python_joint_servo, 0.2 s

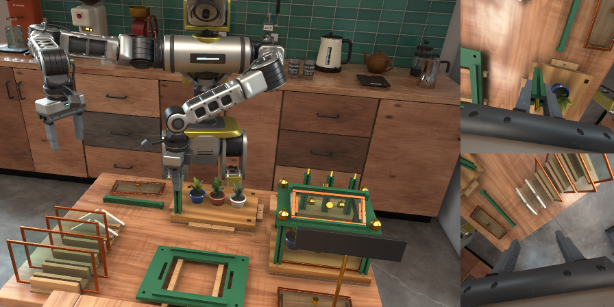R joints 123 71 -121 99 -80 90 -26, 420 -391 282, 0 0 -100, 78 -62 0, 66. L joints 94 -9 -114 74 -78 67 -24, 408 -101 130, 0 0 -100, -97 24 0, 19. Torso joints 481. Base. Camera 1379 -76 735, -88 12 -46, 11 99 5
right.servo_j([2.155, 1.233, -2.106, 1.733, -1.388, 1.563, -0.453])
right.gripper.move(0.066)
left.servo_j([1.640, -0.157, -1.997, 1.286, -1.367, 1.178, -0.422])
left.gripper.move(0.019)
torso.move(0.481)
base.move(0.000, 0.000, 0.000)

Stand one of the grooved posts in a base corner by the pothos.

left.gripper.move(0.048)
